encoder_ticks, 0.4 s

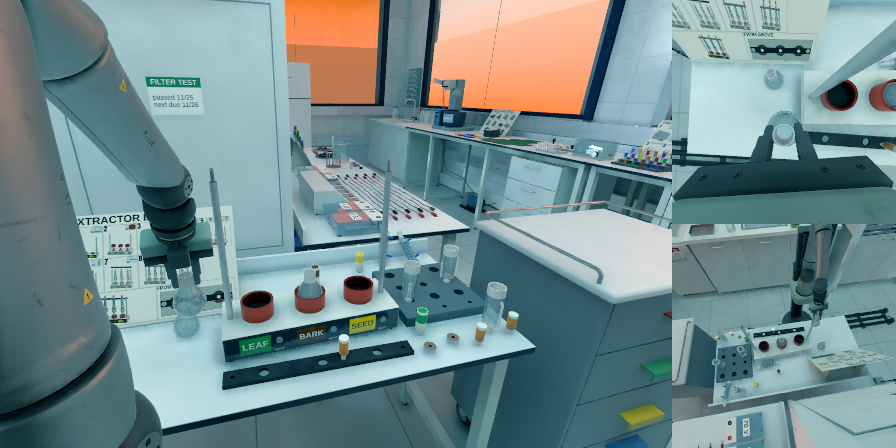R joints 21 -3 15 136 12 28 -24, 418 -22 230, 34 5 -94, 13 -99 -1, 28. Torso joints 466. Base. Camera -201 -156 569, 90 -25 -36, -26 -97 1
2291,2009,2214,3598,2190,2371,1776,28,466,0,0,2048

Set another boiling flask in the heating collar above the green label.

2361,2084,2096,3519,2290,2426,1440,0,466,0,0,2048
